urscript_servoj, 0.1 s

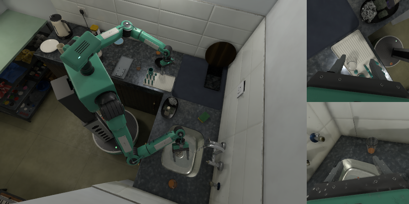R joints -7 38 18 107 -18 -115 -94, 348 -691 1026, -30 -75 -59, -93 38 -1, 86. L joints 85 17 -101 73 -78 68 -39, 662 9 1040, -8 -25 -96, -100 2 8, 69. Torso joints 802. Base. Camera 79 -659 2223, 24 35 -91, 86 -51 4
servoj([-0.1150, 0.6546, 0.3224, 1.8733, -0.3195, -2.0091, -1.6459]) # right
rq_move(55) # right
servoj([1.4881, 0.3027, -1.7597, 1.2674, -1.3560, 1.1820, -0.6795]) # left
rq_move(95) # left
set_torso([0.802])
set_base([0.000, 0.000, 0.0000])

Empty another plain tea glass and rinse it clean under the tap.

servoj([-0.0666, 0.5535, 0.4672, 1.7562, -0.4717, -2.0126, -1.6775]) # right
servoj([1.4409, 0.2923, -1.6444, 1.2301, -1.2272, 1.1558, -0.7554]) # left
set_base([0.000, 0.000, -0.0004])
